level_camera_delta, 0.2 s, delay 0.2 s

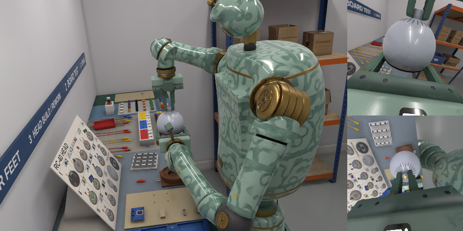R -45 405 1095, 0 100 1, 99 0 13, 16. L -45 507 1095, -13 -1 99, 99 0 13, 93. Base. Camera 718, -3 37 93, 100 7 0

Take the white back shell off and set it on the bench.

R500485500500500500484 L500507499498500500492 B500500500
